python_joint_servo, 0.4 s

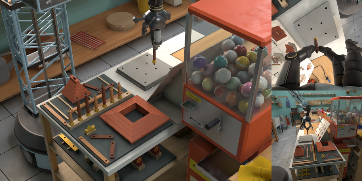R joints 13 43 34 102 -29 47 -113, 697 149 1020, -6 2 -100, -85 52 6, 7, tips 0 -17 175, 30 100 175, 0 14 178, -30 100 175. Torso joints 622. Camera 1872 -1012 2041, -59 52 -62, 68 74 -2
arm.servo_j([0.221, 0.758, 0.597, 1.788, -0.506, 0.812, -1.968])
arm.gripper.move(0.007)
arm.move_thumb(0.000, -0.017, 0.175)
arm.move_index(0.030, 0.100, 0.175)
arm.move_middle(0.000, 0.014, 0.178)
arm.move_ring(-0.030, 0.100, 0.175)
torso.move(0.622)

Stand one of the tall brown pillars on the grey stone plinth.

arm.servo_j([0.214, 0.759, 0.600, 1.786, -0.502, 0.813, -1.963])
arm.gripper.move(0.000)
arm.move_thumb(0.000, 0.001, 0.167)
arm.move_index(0.030, 0.099, 0.175)
arm.move_middle(0.000, -0.014, 0.164)
arm.move_ring(-0.030, 0.099, 0.175)
